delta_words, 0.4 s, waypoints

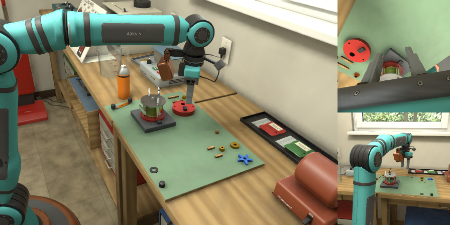R 98 467 879, -1 100 1, -15 1 -99, 46. Camera 621, 3 52 85, 100 -6 0

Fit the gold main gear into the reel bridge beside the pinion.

R right 147 down 86 near 72 tipaway 0
